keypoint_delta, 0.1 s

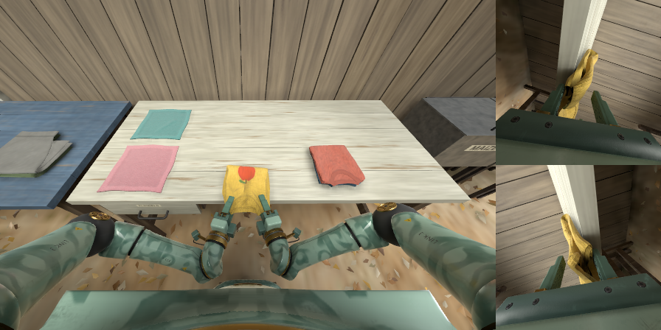R 51 579 269, -26 18 95, -2 98 -19, 51. L -61 579 263, 26 16 95, -2 -99 17, 51. Base. Head 0 52. Camera 1379, 0 79 61, 100 0 0

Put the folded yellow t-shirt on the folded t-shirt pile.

R500499501500499501500499501 L500498501500499500500499501 B500500500
